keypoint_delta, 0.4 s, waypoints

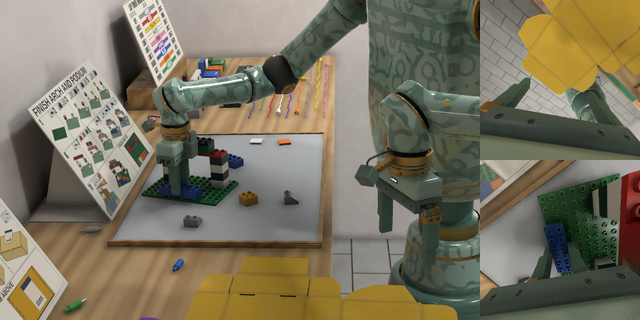R -176 695 1583, -1 100 -1, 41 2 91, 31. L 225 568 1040, 0 100 0, -35 0 94, 110. Base. Camera 736, -2 37 93, 100 6 0

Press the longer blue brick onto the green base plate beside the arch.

R501500500495501491504501511 L499500500500500500500500500 B500500500
